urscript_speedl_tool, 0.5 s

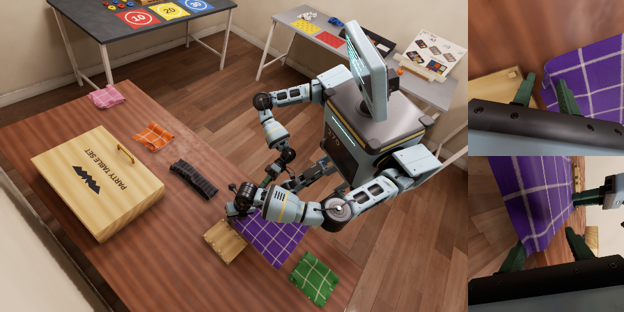R 328 1001 648, -58 43 -69, -27 -90 -34, 64. L 193 987 468, -1 100 0, 97 1 26, 38. Base. Camera 1005, 15 76 63, 98 -19 0

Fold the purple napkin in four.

speedl(in_tool([0.000, 0.000, -0.023, -0.02, 0.00, 0.00]), a=5) # right
rq_move(106) # right
speedl(in_tool([0.000, 0.000, 0.000, 0.00, 0.00, 0.00]), a=5) # left
rq_move(167) # left
set_base([0.000, 0.000, 0.000])
